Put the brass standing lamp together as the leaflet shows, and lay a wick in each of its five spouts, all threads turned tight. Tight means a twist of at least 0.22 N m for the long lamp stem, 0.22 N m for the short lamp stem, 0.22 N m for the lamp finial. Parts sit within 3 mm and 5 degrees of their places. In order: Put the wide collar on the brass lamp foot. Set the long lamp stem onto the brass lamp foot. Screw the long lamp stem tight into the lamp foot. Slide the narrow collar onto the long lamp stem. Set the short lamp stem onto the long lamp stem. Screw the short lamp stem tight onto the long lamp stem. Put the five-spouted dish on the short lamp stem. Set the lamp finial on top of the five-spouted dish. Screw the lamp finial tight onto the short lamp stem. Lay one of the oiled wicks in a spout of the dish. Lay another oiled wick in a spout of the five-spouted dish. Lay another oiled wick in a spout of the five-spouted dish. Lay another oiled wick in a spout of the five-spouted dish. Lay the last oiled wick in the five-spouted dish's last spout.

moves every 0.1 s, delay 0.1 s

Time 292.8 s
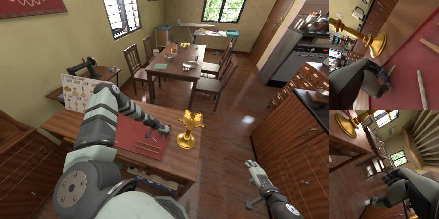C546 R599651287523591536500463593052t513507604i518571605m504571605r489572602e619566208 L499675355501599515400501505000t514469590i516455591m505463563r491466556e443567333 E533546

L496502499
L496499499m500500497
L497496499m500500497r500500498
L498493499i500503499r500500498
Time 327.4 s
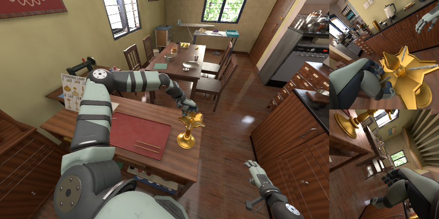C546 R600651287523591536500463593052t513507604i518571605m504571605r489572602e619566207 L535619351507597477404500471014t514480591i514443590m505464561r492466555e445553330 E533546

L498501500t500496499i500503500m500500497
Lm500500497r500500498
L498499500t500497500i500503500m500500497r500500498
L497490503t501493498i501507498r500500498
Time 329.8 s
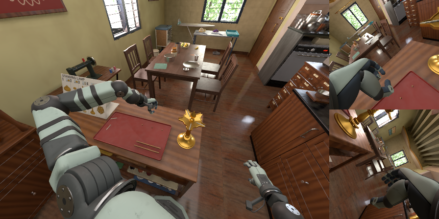C546 R600651287523591536500463593052t513507604i518571605m504571605r489572602e619566207 L482624364524597492467500406009t514476590i515445592m505464563r492466555e403569311 E533546

L442526502500471500500
L443525502501471500500e486531474
L443525502501471501500
L442525501500470501500
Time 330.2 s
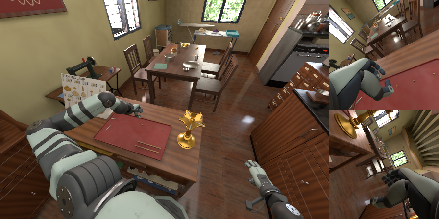C546 R600651287523591536500463593052t513507604i518571605m504571605r489572602e620566207 L455637366526597504514500401009t514476590i515445592m505464563r492466555e393588297 E533546

L443524501500470500500
L442523500500471501500
L442522499500471501500
L442522497500472501500
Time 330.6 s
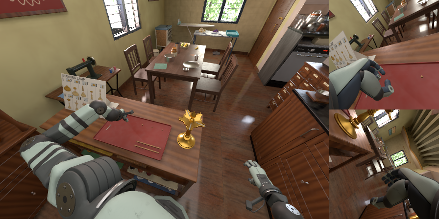C546 R600651287523591536500463593052t513507604i518571605m504571605r489572602e620566207 L433646367523597512550500413009t514476590i515445592m505464563r492466555e391594290 E533546

L442521496501474500500e498513483
L442521493501474500500e499512485
L444522491501473500500e500508490
L451523492500476501500e500506495
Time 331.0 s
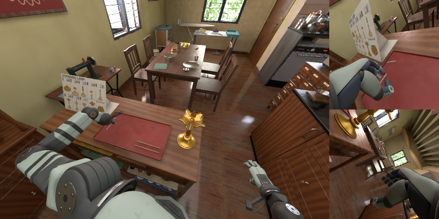C546 R600651287523591536500463593052t513507604i518571605m504571605r489572602e620566207 L407655366516597520580499440009t514476590i515445592m505464563r492466555e390599283 E533546

L460523493500481501500
L476524495500489501500
L491523497
L499514498
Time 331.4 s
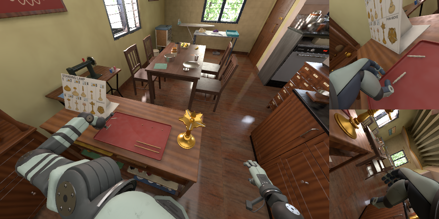C546 R600651287523591536500463593052t513507604i518571605m504571605r489572602e620566207 L390666364510597524593500464009t514476590i515445592m505464563r492466555e390601281 E533546

hold
hold
hold
L504501507500499500500
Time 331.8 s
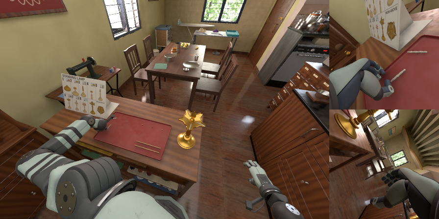C546 R600651287523591536500463593052t513507604i518571605m504571605r489572602e620566207 L390669364509597524593500464009t514476590i515445592m505464563r492466555e390601281 E533546

L507503514
L509503518501498500500
L508504516
L506505512500499500500
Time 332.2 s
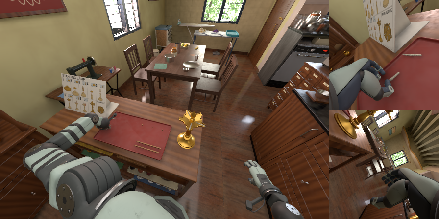C546 R600651287523591536500463593052t513507604i518571605m504571605r489572602e620566207 L393671369509597524594500466009t514476590i515445592m505464563r492466555e392601287 E533546

L503506506
L501507502
L500508500
L501505499
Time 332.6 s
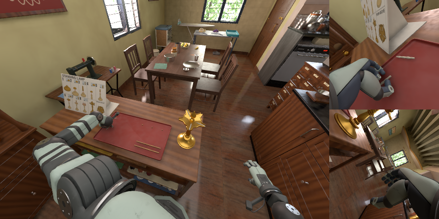C546 R600651287523591536500463593052t513507604i518571605m504571605r489572602e620566207 L394674373509597524594500467009t514476590i515445591m505464563r492466555e394601292 E533546

hold
Lt500501501
Lt500500501i500501501
Lt500496501i500504501
hold
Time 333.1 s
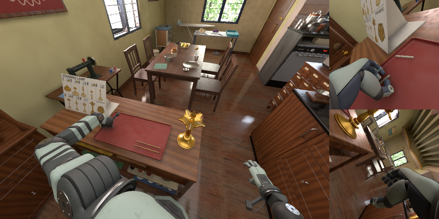C546 R600651287523591536500463593052t513507604i518571605m504571605r489572602e620566208 L394675373508597525594500467008t514475590i515446591m505464563r492466555e394601293 E533546

Li500505501
L499503498i500505500
Li501505500
Lt500499500i501505500
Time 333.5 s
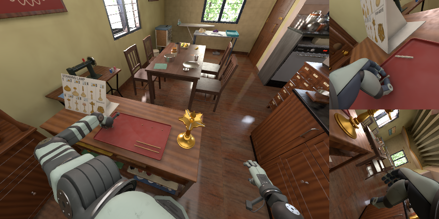C546 R600651287523591536500463593052t513507604i518571605m504571605r489572602e620566208 L394675373509597525594500467001t515471590i515451592m505464562r492466555e394601293 E533546

Lt500498500i501504500
Lt500497501i500504500
Lt500497501
Lt500499500i500501500
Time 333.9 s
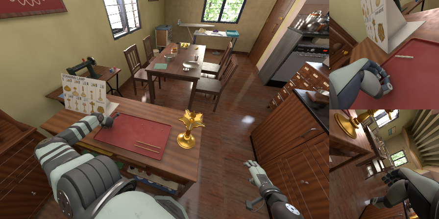C546 R600651287523591536500463593052t513507604i518571605m504571605r489572602e620566208 L394675373509597525594500467000t515470590i516456591m505464562r492466555e394601293 E533546

Lt500498499i500503498m500500498r500500498
Li501503498m500500497
L499500498t500497499i501504498r500500498
L500496498m500500497r500500498
L500494498
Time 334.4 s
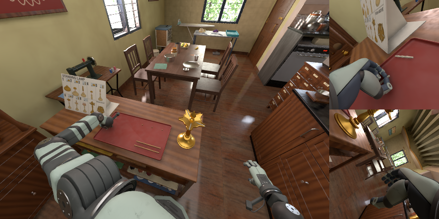C546 R600651287523591536500463593052t513507604i518571605m504571605r489572602e620566207 L394675373509597524594500466000t515470590i516457591m505464560r492466553e394601293 E533546

L500491498i500502499m500500497r500500498
L500488498t500498499r500499498e499500498
L500485499
L500483499
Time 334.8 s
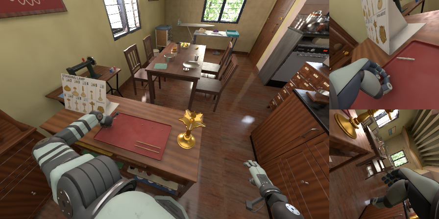C546 R600651287523591536500463593052t513507604i518571605m504571605r489572602e620566207 L394671373509597524594500466000t515470590i516457591m505464557r492466551e394600292 E533546

L500483499
L500488499
hold
hold
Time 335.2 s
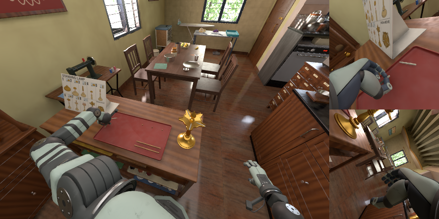C546 R600651287523591536500463593052t513507604i518571605m504571605r489572602e620566207 L394665373509597524594500466000t515470590i516457591m505464556r492465550e393599292 E533546

hold
L506489500500502500500
L514479502500505500500
L530474505500513500500
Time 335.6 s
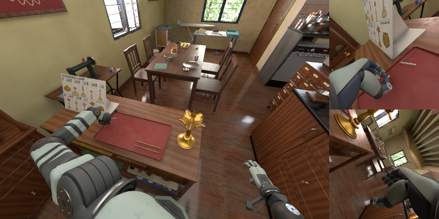C546 R600651287523591536500463593052t513507604i518571605m504571605r489572602e620566207 L395664373509597524594500465000t515470590i516457591m505464556r492465550e394599292 E533546

L546474507500519500500e502494509
L554475506500522500500e502483514
L557477503500523499500e504474517
L559480499499522500500e504473520
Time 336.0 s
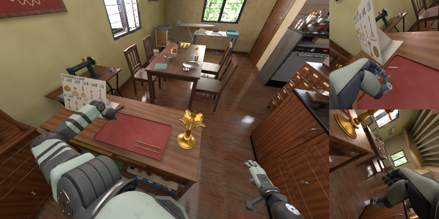C546 R600651287523591536500463593052t513507604i518571605m504571605r489572602e620566207 L415652376515597521580500440000t515470590i516457591m505464556r492465550e394592298 E533546

L559481495500521500500e508471521
L558480491500519499500t500497499m500500501
L558479487499517499500
L556476486500515500500e523453527
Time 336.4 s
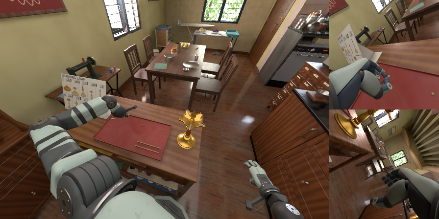C546 R600651287523591536500463593052t513507604i518571605m504571605r489572602e620566207 L441644373521597515559500419000t515470590i516457591m506464557r492465550e399577307 E533546

L554475484500514500500r500500501e528450525
L553472483500513500500e532452522
L552470482499512500500e536456519
L551468482499511500500e537460515
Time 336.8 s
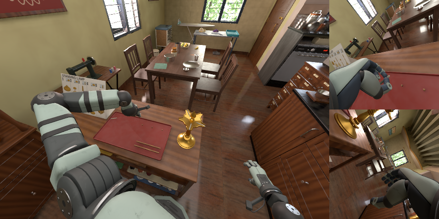C546 R600651287523591536500463593052t513507604i518571605m504571605r489572602e620566207 L464634367523597511542500409000t514469590i516456592m506464557r492465551e412557316 E533546

L551466482500511500500
L551467482500511500500
L551467481500511500500
L550469481500511499500
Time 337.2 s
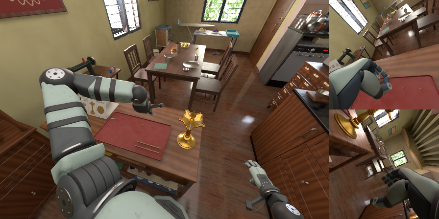C546 R600651287523591536500463593052t513507604i518571605m504571605r489572602e619566207 L486620359524597507527500404000t514469590i516456592m506464557r492465551e429541319 E533546

L551471480500511499500
L553476478500512500500
L553481477500514500500
L549489478499514500500
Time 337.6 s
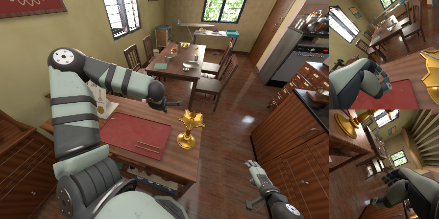C546 R600651287523591536500463593052t513507604i518571605m504571605r489572602e619566207 L506610351524597503512500401000t514469590i516456592m506464557r492465551e441532318 E533546

L541496481500511500500
L526507488500507500500i501503498m500499499r500500499
L512514495
L503512499i500503499
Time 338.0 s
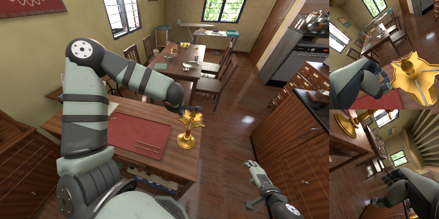C546 R599651287523591536500463593052t513507604i518571605m504571605r489572602e619566207 L523610343524597499495500400000t514469590i516456592m506463557r492465551e455529318 E533546

L499505500
L498500499500500499500m500500501
Lr500500501
L499500499
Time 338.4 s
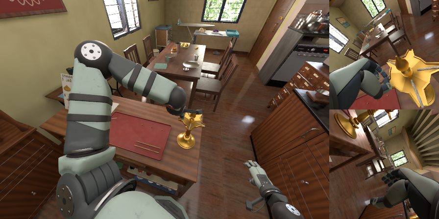C546 R599651286523591536500463593052t513507604i518571605m504571605r489572602e619566207 L524612343524597498495500400000t514469590i516457592m506463557r492465550e456530318 E533546

L502505499500499500500
L504510499
L504511498
L503510498
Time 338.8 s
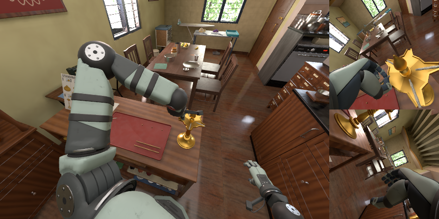C546 R599651287523591536500463593052t513507604i518571605m504571605r489572602e619566207 L526615343524597499496499400000t514469590i516457592m506463557r492465551e459531319 E533546

L502508499
L502507499
L501506499
L501506499
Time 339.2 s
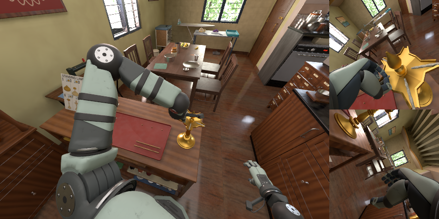C546 R599651286523591536500463593052t513507604i518571605m504571605r489572602e619566207 L527618342524597499496499400000t514469590i516457592m506463557r492465551e462533320 E533546

L500504500500499500500
Lt500498499i500502498
L498501499t500499500i500501500
L498500499t500501500i500499500
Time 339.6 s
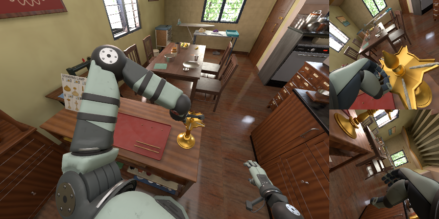C546 R599651287523591536500463593052t513507604i518571605m504571605r489572602e619566207 L528619343525597499497499400000t514469590i516457592m506463557r492465551e463533320 E533546

hold
Lt500502500i500499500
Li500498500
Lt500504500i499496500
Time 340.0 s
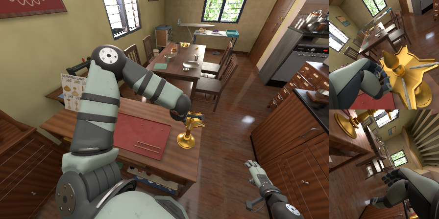C546 R599651287523591536500463593052t513507604i518571605m504571605r489572602e619566207 L528619342524597499497499400000t515470590i516456592m506463557r492465551e463533320 E533546

Lt499509501i498490500m500500501r500500501
Lt499511501i498487500m500501503r500501503
Lt499510501i498487500m500501503r500501503
Lt499507500i498490500m500501503r500501503
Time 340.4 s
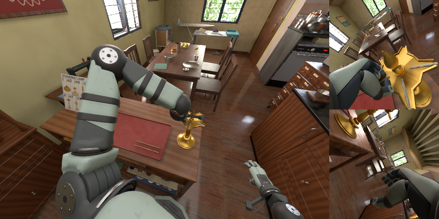C546 R599651287523591536500463593052t513507604i518571605m504571605r489572602e619566207 L528619342524597499497500400011t515478590i515446591m506463559r492466553e463533320 E533546

L498500500t499502500i499497500m500500503
Lt499497501i500502501
hold
L497500500t500496500i500503500
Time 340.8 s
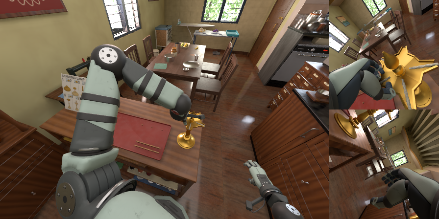C546 R599651287523591536500463593052t513507604i518571605m504571605r489572602e619566207 L528619342524597499497499400016t514481590i514442591m506464562r492466555e463533320 E533546

Lt500499499
L498500500t500497499i501503499m500500498r500500499
L498498500t500496498i501505498m500500497r500500497
L495489500t500491497i501508497
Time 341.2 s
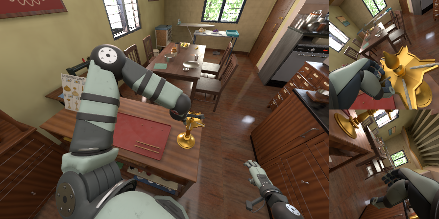C546 R599651286523591536500463593052t513507604i518571605m504571605r489572602e619566207 L527619343524597499497499400010t515477590i515446591m506464562r492466555e463532320 E533546

L491478500t501490496i502509496m500500497
L486471501t500502502i499496502m500500502r500500503
L480472503m500500502e471494495
L474485506500499501500m500500503
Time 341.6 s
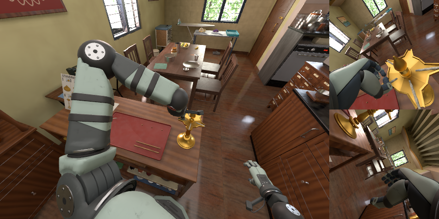C546 R599651286523591536500463593052t513507604i518571605m504571605r489572602e619566207 L524611343524597499497500400000t515469588i516452588m506464559r492466553e457529317 E533546

L481497506
hold
hold
hold
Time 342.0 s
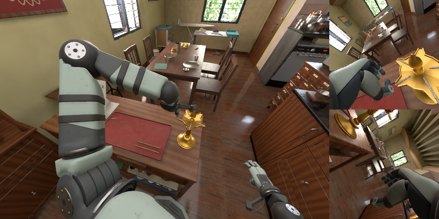C546 R600651286523591536500463593052t513507604i518571605m504571605r489572602e620566207 L518608345523597499498500400008t515476591i515445591m506464562r492466556e450529317 E533546

hold
hold
hold
L464511512500498503500
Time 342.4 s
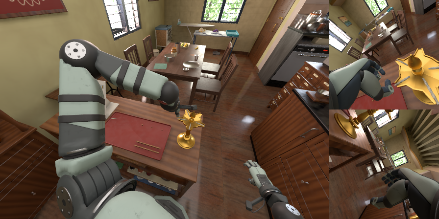C546 R599651287523591536500463593052t513507604i518571605m504571605r489572602e619566207 L518608345523597499498500400009t515476591i515445591m506464562r492466556e449529317 E533546

L431523524500496506500
L425528525500496506500
L435526521500497506500e450533502
L443524519500497506500
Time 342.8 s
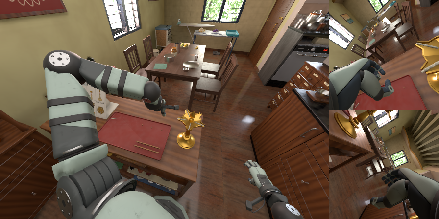C546 R599651287523591536500463593052t513507604i518571605m504571605r489572602e619566207 L496615353517598500502500400009t515476591i515445591m506464562r492466556e432537318 E533546

L446524519500497505500
L448524519500497505500
L447524519499497505500
L445523519500497505500
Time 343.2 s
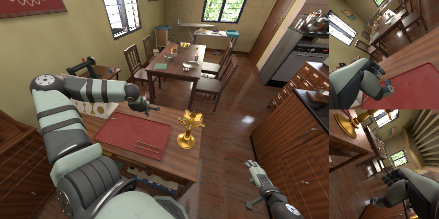C546 R600651287523591536500463593052t513507604i518571605m504571605r489572602e619566207 L473626362510600501507500400009t515476591i515445591m506464562r492466556e413552316 E533546

L446523519500497505500
L447524519500497505500
L447524519500497505500e482552481
L446524519499497505500
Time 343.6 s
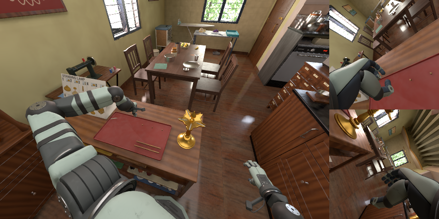C546 R600651287523591536500463593052t513507604i518571605m504571605r489572602e620566207 L448637372503600500512500401009t515476591i515445591m506464562r492466556e398580306 E533546

L444524519499497506500
L447523520500497505500
L447523519500497505500
L449521518500497505500
